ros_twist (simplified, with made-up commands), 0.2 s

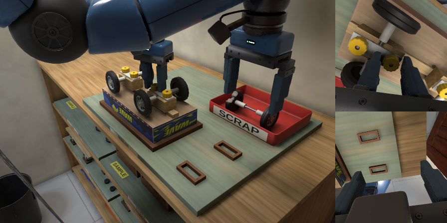R 564 -346 1016, 0 0 -100, 4 -100 0, 94. L 524 -61 945, 1 0 -100, -39 92 0, 35. Base. Camera 190 -615 1248, 48 71 -52, 82 -57 -3

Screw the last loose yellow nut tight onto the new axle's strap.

right_twist: {linear: {x: 0.000, y: 0.000, z: 0.000}, angular: {x: 0.00, y: 0.00, z: 0.00}}
right_gripper: {position: 0.094}
left_twist: {linear: {x: -0.002, y: 0.000, z: -0.001}, angular: {x: 0.00, y: 0.00, z: 1.35}}
left_gripper: {position: 0.035}
cmd_vel: {linear: {x: 0.000, y: 0.000}, angular: {z: 0.00}}
